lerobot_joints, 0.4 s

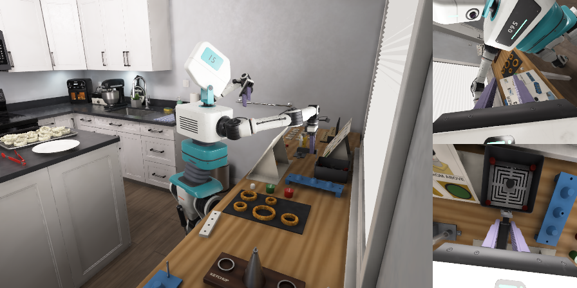R joints 104 42 -108 59 -81 88 84, 590 -397 1001, 3 -8 -100, -93 -36 0, 29. L joints 99 16 -62 64 147 -103 52, 378 -25 1287, -62 -61 -49, 3 60 -80, 46. Torso joints 385. Base. Camera -883 -1161 1566, 63 71 -32, 75 -66 0
{"right_j1.pos": 104.3, "right_j2.pos": 41.8, "right_j3.pos": -108.4, "right_j4.pos": 58.6, "right_j5.pos": -81.3, "right_j6.pos": 87.8, "right_j7.pos": 84.1, "right_grip.pos": 23, "left_j1.pos": 98.7, "left_j2.pos": 16.4, "left_j3.pos": -62.4, "left_j4.pos": 63.5, "left_j5.pos": 147.1, "left_j6.pos": -102.6, "left_j7.pos": 52.0, "left_grip.pos": 36, "t1.pos": 384.8, "forward.pos": 0.0, "left.pos": 0.0, "turn_left.pos": 0.0}

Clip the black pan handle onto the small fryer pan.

{"right_j1.pos": 104.0, "right_j2.pos": 42.1, "right_j3.pos": -108.4, "right_j4.pos": 58.9, "right_j5.pos": -81.4, "right_j6.pos": 87.4, "right_j7.pos": 84.1, "right_grip.pos": 0, "left_j1.pos": 98.6, "left_j2.pos": 16.4, "left_j3.pos": -62.3, "left_j4.pos": 63.6, "left_j5.pos": 147.1, "left_j6.pos": -102.6, "left_j7.pos": 52.0, "left_grip.pos": 36, "t1.pos": 384.9, "forward.pos": -0.1, "left.pos": 0.0, "turn_left.pos": 0.0}
